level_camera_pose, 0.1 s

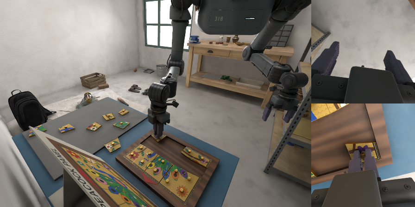R 12 458 528, -1 100 0, -66 0 75, 11. L 620 444 621, 0 100 0, -99 0 14, 94. Base. Camera 496, 0 49 87, 100 0 0
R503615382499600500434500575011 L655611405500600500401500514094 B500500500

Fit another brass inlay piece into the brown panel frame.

R503615382499600499434500575029
